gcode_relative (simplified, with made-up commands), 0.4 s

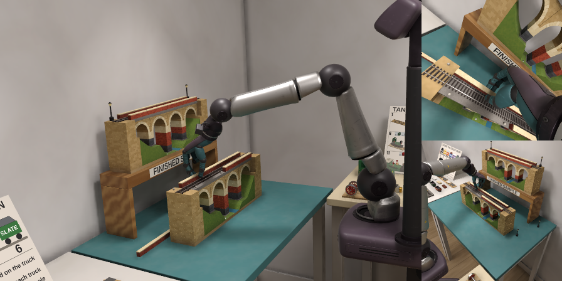R 600 183 185, -5 -1 -100, 100 -4 -5, 12, tips 15 33 125, 23 60 125, 6 59 126, -10 42 56, -22 42 51. Camera -161 1477 643, 46 -86 -23, -88 -46 -6

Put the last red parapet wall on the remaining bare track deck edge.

G91 G1 X-0.4 Y-0.3 Z17.0 A0.0 B0.0 C0.0 S24.3
M100 (thumb) -0.2 -4.0 0.2
M100 (index) 0.0 5.4 0.0
M100 (middle) -0.1 4.7 0.3
M100 (ring) 0.2 -1.3 5.3
M100 (little) 0.3 -3.4 5.5
